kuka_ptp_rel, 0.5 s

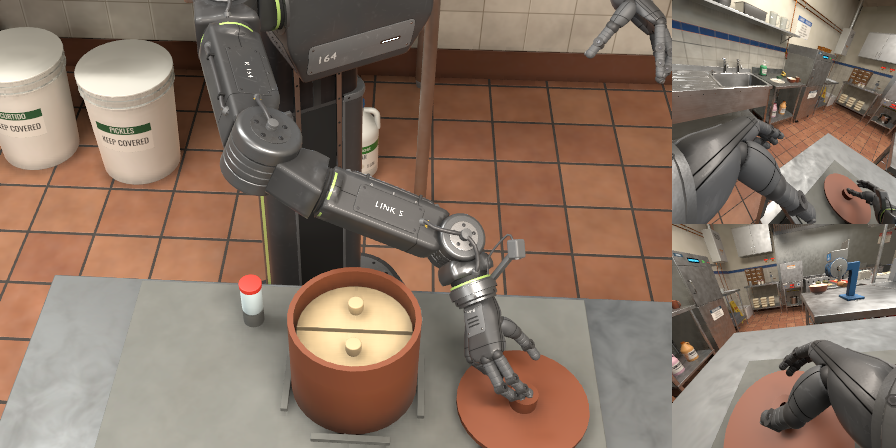R joints 85 18 -110 73 26 -52 155, 717 -49 95, 54 51 -67, 68 -73 0, 54, tips 13 6 104, 20 73 105, 5 73 105, -8 34 55, -18 33 50. L joints 92 80 -65 134 67 -66 115, 486 230 366, 45 -65 -61, -81 -59 4, 81, tips 13 10 103, 18 -89 104, 3 -89 105, -11 -90 102, -24 -88 86. Torso joints 769. Base. Camera 1298 -608 1140, -64 31 -70, 44 90 -1

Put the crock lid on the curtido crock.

R: PTP_REL {A1 -4.01, A2 -0.10, A3 5.33, A4 -1.50, A5 -2.54, A6 -1.46, A7 -2.72}
R: GRIP(54.3)
L: PTP_REL {A1 -0.07, A2 0.07, A3 -0.03, A4 -0.01, A5 -0.03, A6 0.11, A7 -0.03}
